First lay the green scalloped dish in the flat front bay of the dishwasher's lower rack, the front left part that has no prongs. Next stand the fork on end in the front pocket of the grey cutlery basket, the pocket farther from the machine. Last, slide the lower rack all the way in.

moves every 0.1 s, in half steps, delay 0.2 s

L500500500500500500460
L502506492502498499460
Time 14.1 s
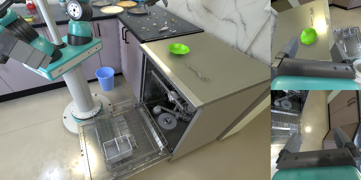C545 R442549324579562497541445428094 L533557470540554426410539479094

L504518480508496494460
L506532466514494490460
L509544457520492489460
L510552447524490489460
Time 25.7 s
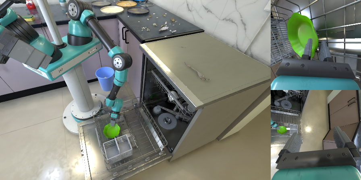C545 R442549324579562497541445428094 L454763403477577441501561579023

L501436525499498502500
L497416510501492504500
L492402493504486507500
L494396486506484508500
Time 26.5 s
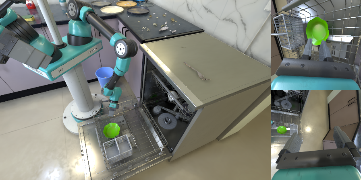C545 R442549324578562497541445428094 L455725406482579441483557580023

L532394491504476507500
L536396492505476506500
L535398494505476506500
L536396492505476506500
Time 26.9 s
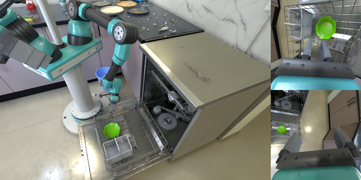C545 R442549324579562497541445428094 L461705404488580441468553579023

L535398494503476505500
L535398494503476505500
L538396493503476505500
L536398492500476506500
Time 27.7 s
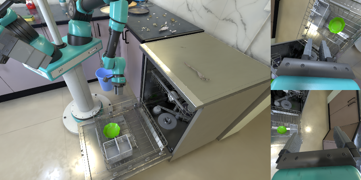C545 R442549324579562497541445428094 L477659402503582442437546562023

L535396494498476508500
L535398494496476507500
L538396493495476509500
L542400494493476510500
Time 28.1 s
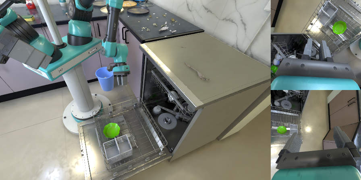C545 R442549324579562497541445428094 L485636401510581443424543549023

L549400496493476510500
L557404499491476510500
L563410500490478512500
L572416503490478512500
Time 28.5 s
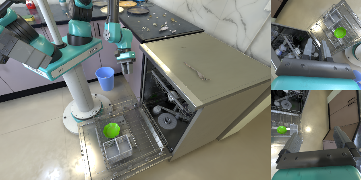C545 R442549324579562497541445428094 L496612400515579440413539529023

L578426505490478512500
L573442508490480512500
L569454508491482510500
L572460510489482509500
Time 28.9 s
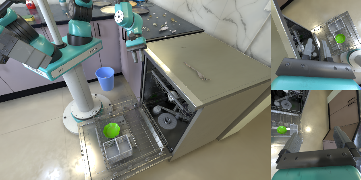C545 R442549324579562497541445428094 L510597401518576437407533513023

L584466511488482511500
L598468513488480511500
L606476516488478513500
L607484518486478512500
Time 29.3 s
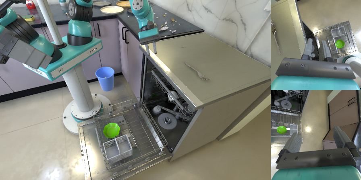C545 R442549324579562497541445428094 L531587404522572434403525495023

L609490521486480512500
L607492520486480512500
L607498520483480514500
L607498520484480512500
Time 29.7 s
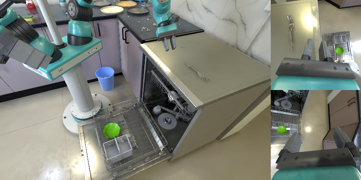C545 R442549324579562497541445428094 L551585408525567431403515480023

L595498518484482510500
L578498513485486508500
L557500511488490505500
L534500506493494502500
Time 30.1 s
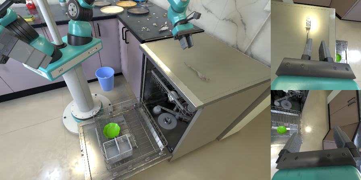C545 R442549324579562497541445428094 L575584413530561426407502464023

L516498503
hold
hold
L499518498500500500505
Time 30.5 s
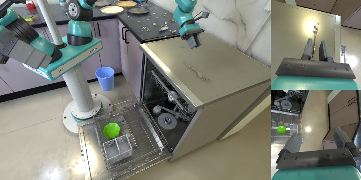C545 R442549324579562497541445428094 L580584413531559425408500461023

L499538496
L500562494
L498574493
L498580493
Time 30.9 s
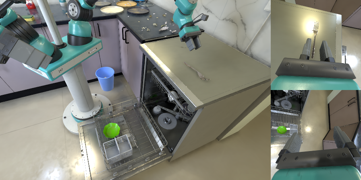C545 R442549324579562497541445428094 L579590413531558425408500461028

L499570496
L501554498
L500536500
L500518500
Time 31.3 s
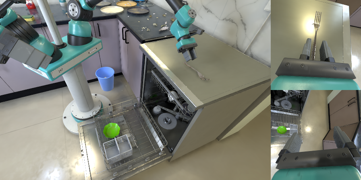C545 R442549324579562497541445428094 L579607411531558425408500461028

hold
hold
hold
L498502499
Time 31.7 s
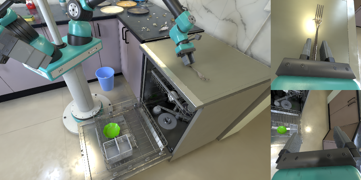C545 R442549324579562497541445428094 L579609411531558425408500461028

L498506499
L500510500
L502512501
L500512500
L500500500
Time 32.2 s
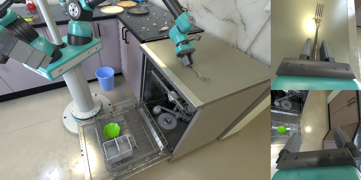C545 R442549324579562497541445428094 L579611411531558425408500461028

hold
hold
hold
hold
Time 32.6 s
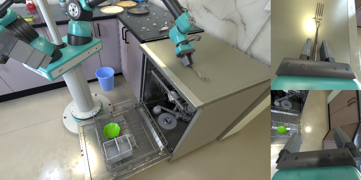C545 R442549324579562497541445428094 L579611411531558425408500461028

hold
L500500500500500500472
hold
hold
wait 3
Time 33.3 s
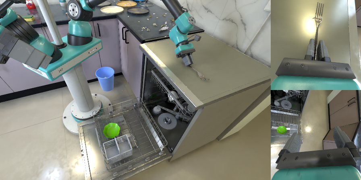C545 R442549324579562497541445428094 L579611411531558425408500461010

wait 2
L500480500500498500500
L498458499
L486440492503506490500
L470438482508514481500
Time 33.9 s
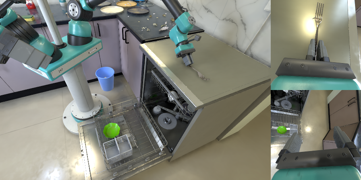C545 R442549324579562497541445428094 L579608411532558425408500461010

L455446476511520476500
L442464470515524477500
L437482466517524478500
L431490464518524476500
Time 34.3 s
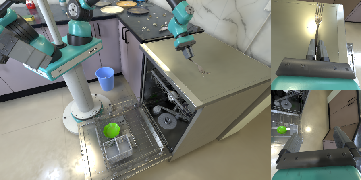C545 R442549324578562497541445428094 L570596406531560426405517475010

L431496464516524476500
L431494464516524476500
L432496463516524476500
L432496463514524475500
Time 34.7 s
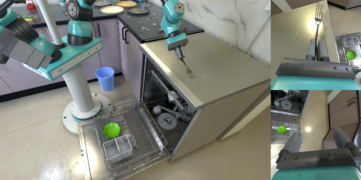C545 R442549324578562497541445428094 L557594399529563428406535493010

L431496464514524475500
L433496465511524476500
L434500463511524476500
L432506463512524474500
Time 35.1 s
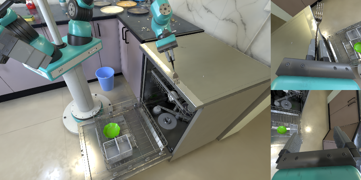C545 R442549324579562497541445428094 L542593391528566430415551514010

L432512463512524474500
L435516466511524476500
L436518464511524476500
L438524464512524474500
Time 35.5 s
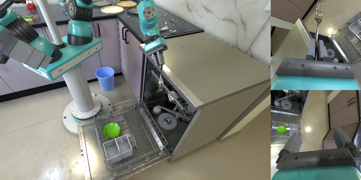C545 R442549324578562497541445428094 L525595382528567431433565537010

L440530465512526474500
L441534467511524476500
L443538468509524476500
L445544469510524474500
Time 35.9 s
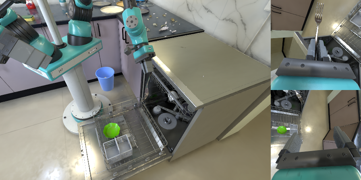C545 R442549324578562497541445428094 L514601375527568432453571552010

L447548467512526474500
L451552470512526474500
L454554473510526474500
L456556474509524476500
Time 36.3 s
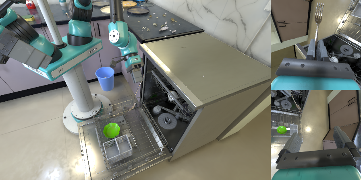C545 R442549324578562497541445428094 L501612368528569433482572567010

L458560475509524476500
L460560475508526473500
L461564476508526473500
L460564475508526475500
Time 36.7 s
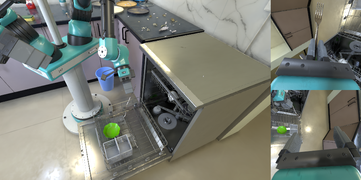C545 R442549324578562497541445428094 L492623363528569433505569572010

L461562476508526475500
L461564476508526475500
L461564476506526475500
L461562478506526475500
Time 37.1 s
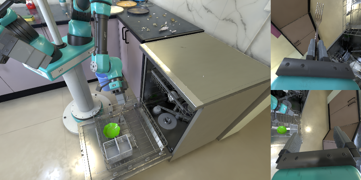C545 R442549324578562497541445428094 L483640356527567431536559572010

L461564478506526475500
L461564476506528475500
L461564476506528475500
L460564475504528474500
